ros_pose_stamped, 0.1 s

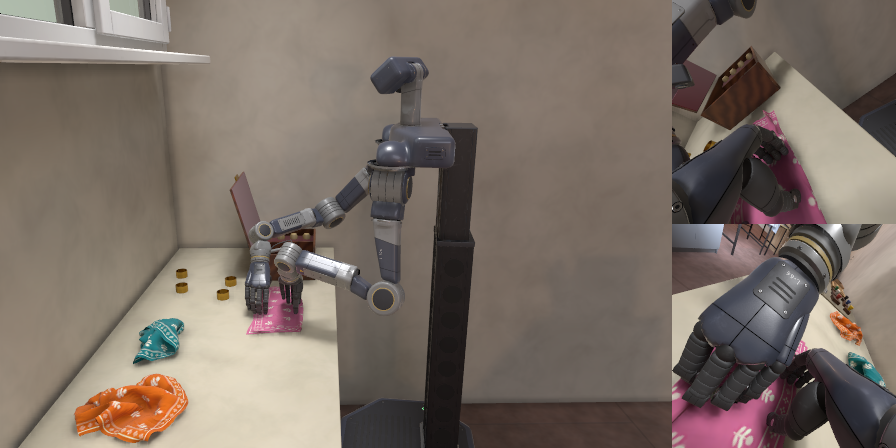R 468 128 815, 0 1 -100, -16 99 1, 50, tips 15 14 124, 21 79 125, 4 79 125, -13 80 122, -28 82 109. L 369 109 815, 1 -1 -100, -16 99 -1, 50, tips 14 -13 124, 21 -79 125, 4 -79 125, -12 -80 122, -27 -81 110. Base. Camera 63 1578 1542, 12 -95 -29, -99 -12 0
right_pose: {position: {x: 0.4680, y: 0.1276, z: 0.8152}, orientation: {x: -0.081, y: 0.997, z: 0.005, w: 0.001}}
right_gripper: {position: 0.0503}
right_thumb: {thumb_x: 0.0150, thumb_y: 0.0139, thumb_z: 0.1243}
right_index: {index_x: 0.0211, index_y: 0.0792, index_z: 0.1253}
right_middle: {middle_x: 0.0038, middle_y: 0.0791, middle_z: 0.1253}
right_ring: {ring_x: -0.0125, ring_y: 0.0799, ring_z: 0.1218}
right_little: {little_x: -0.0280, little_y: 0.0817, little_z: 0.1095}
left_pose: {position: {x: 0.3685, y: 0.1087, z: 0.8152}, orientation: {x: -0.082, y: 0.997, z: -0.005, w: 0.003}}
left_gripper: {position: 0.0505}
left_thumb: {thumb_x: 0.0141, thumb_y: -0.0135, thumb_z: 0.1243}
left_index: {index_x: 0.0211, index_y: -0.0789, index_z: 0.1252}
left_middle: {middle_x: 0.0040, middle_y: -0.0790, middle_z: 0.1255}
left_ring: {ring_x: -0.0125, ring_y: -0.0801, ring_z: 0.1220}
left_little: {little_x: -0.0272, little_y: -0.0813, little_z: 0.1096}
base: {forward: 0.0000, left: 0.0000, turn_left: 0.000}

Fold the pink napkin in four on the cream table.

right_pose: {position: {x: 0.4677, y: 0.1271, z: 0.8124}, orientation: {x: -0.081, y: 0.997, z: 0.005, w: 0.000}}
right_gripper: {position: 0.0452}
right_thumb: {thumb_x: 0.0150, thumb_y: 0.0189, thumb_z: 0.1243}
right_index: {index_x: 0.0211, index_y: 0.0752, index_z: 0.1253}
right_middle: {middle_x: 0.0038, middle_y: 0.0751, middle_z: 0.1253}
right_ring: {ring_x: -0.0125, ring_y: 0.0759, ring_z: 0.1218}
right_little: {little_x: -0.0270, little_y: 0.0787, little_z: 0.1095}
left_pose: {position: {x: 0.3688, y: 0.1094, z: 0.8120}, orientation: {x: -0.082, y: 0.997, z: -0.006, w: 0.001}}
left_gripper: {position: 0.0453}
left_thumb: {thumb_x: 0.0151, thumb_y: -0.0185, thumb_z: 0.1243}
left_index: {index_x: 0.0211, index_y: -0.0749, index_z: 0.1252}
left_middle: {middle_x: 0.0040, middle_y: -0.0750, middle_z: 0.1255}
left_ring: {ring_x: -0.0125, ring_y: -0.0751, ring_z: 0.1220}
left_little: {little_x: -0.0272, little_y: -0.0793, little_z: 0.1096}
base: {forward: -0.0002, left: 0.0002, turn_left: 0.000}
